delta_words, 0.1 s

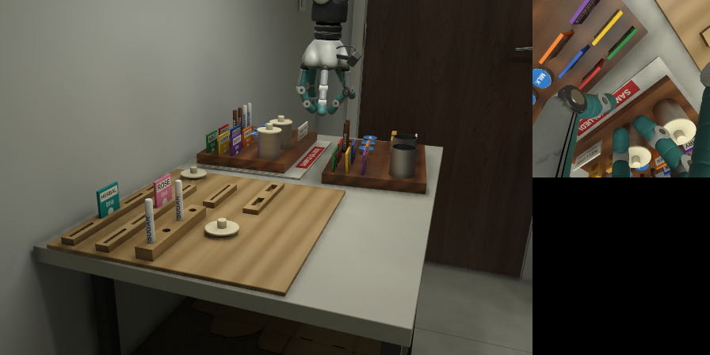R 129 219 1126, -2 100 1, -91 -3 42, 27, tips 0 -22 146, 113 -36 129, 13 18 147, -13 17 146, -112 -36 130. Base. Camera 1174, 0 33 95, 100 -1 0

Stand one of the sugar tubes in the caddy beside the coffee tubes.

R left 34 up 3 near 49 ccw 1 tipright 1t500500500i500500500m500500500r500500500l500500500 B500500500
